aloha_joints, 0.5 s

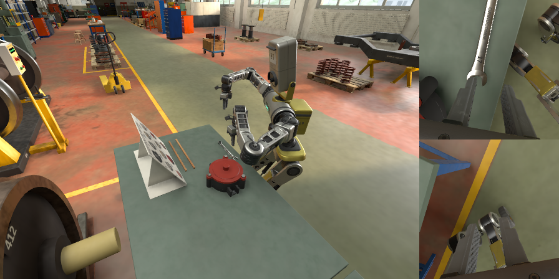R joints 118 67 -106 121 -76 93 75, 359 -269 129, 0 0 -100, -37 -93 0, 26. L joints 87 49 -75 135 -83 100 26, 297 153 99, 1 0 -100, -87 -50 0, 32. Torso joints 356. Base. Camera 404 1086 774, 4 -82 -58, -100 -6 0
[1.517, 0.860, -1.308, 2.362, -1.442, 1.748, 0.457, 0.29, 2.062, 1.165, -1.852, 2.117, -1.318, 1.621, 1.313, 0.24, 0.356, 0.000, 0.000, 0.000]

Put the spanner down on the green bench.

[1.601, 0.894, -1.242, 2.446, -1.289, 1.778, 0.532, 1.00, 2.073, 1.164, -1.875, 2.120, -1.321, 1.608, 1.312, 0.24, 0.358, 0.000, 0.000, 0.000]
